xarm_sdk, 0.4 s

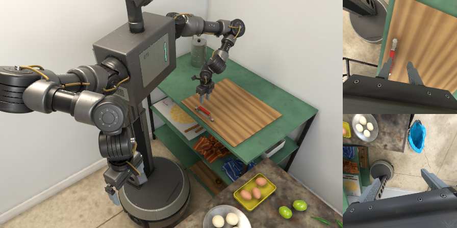R 373 -516 464, 0 0 -100, 0 -100 0, 110. L 232 335 108, 0 0 -100, 33 94 0, 40. Base. Camera 722 -780 1163, -40 60 -70, 85 52 -4
right.set_servo_cartesian([373.1, -515.8, 464.1, 179.9, 0.0, 0.0])
right.set_gripper_position(850)
left.set_servo_cartesian([232.3, 334.8, 108.2, 179.9, -0.3, 160.9])
left.set_gripper_position(309)
base.move(0.0, 0.0, 0.0)

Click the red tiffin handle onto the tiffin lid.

right.set_servo_cartesian([372.3, -515.6, 464.3, 180.0, 0.0, 0.0])
left.set_servo_cartesian([252.3, 301.1, 96.4, 179.9, -0.3, 160.9])
base.move(0.1, 0.0, 0.0)
